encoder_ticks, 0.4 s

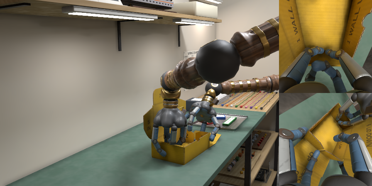R joints 50 45 -87 84 89 -59 23, 697 -38 50, 7 77 -63, 100 -7 2, 148, tips 0 -87 178, 50 0 179, 0 80 179, -37 -6 179. L joints 38 68 -101 86 65 -81 94, 709 180 38, 1 6 -100, -76 -65 -4, 17, tips 0 13 181, 20 0 182, 0 -24 178, 27 1 111. Torso joints 478. Base. Camera 202 1202 472, 52 -84 -17, -85 -53 -3
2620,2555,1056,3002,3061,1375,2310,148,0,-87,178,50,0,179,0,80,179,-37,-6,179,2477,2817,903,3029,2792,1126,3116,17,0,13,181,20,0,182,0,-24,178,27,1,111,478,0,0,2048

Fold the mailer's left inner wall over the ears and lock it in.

2619,2551,1057,2996,3065,1376,2301,134,0,-84,179,50,0,179,0,74,179,-48,-5,182,2477,2814,900,3026,2790,1130,3114,0,0,2,175,11,0,180,5,-18,179,23,-1,122,478,0,0,2048
